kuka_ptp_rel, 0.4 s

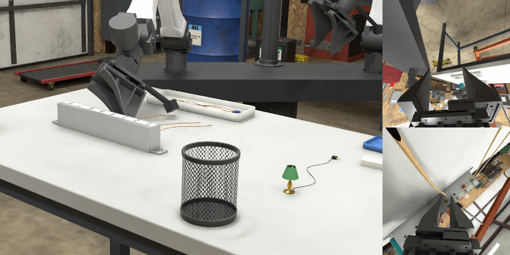R joints -19 42 96 -22 88 50, 651 -458 25, 87 -25 -43, 50 51 70, 20. L joints 37 -8 118 43 61 -31, 270 68 109, 4 -62 -78, 97 21 -13, 75. Camera 1857 -494 389, -95 13 -30, 13 99 3

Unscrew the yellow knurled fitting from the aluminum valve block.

R: PTP_REL {A1 -1.20, A2 1.03, A3 1.94, A4 -6.24, A5 -2.97, A6 4.59}
R: GRIP(3.3)
